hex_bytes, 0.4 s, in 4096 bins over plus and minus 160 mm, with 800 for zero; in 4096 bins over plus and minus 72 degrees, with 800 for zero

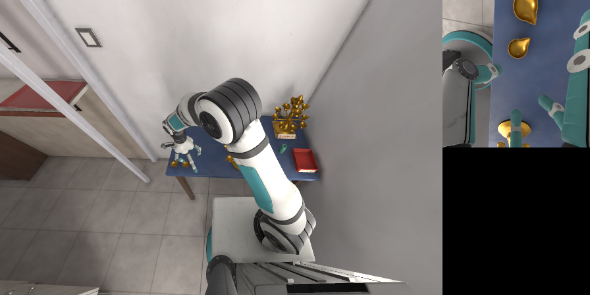R -178 721 421, 10 99 -2, 72 -5 69, 72, tips 0 -44 147, 110 -35 132, 26 35 147, -26 35 147, -111 -36 131. Base. Camera 845, 0 84 55, 100 0 0

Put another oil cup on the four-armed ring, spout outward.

94C68FA567EC7F68038BD800800800800800800800800800800800800800800800800800800
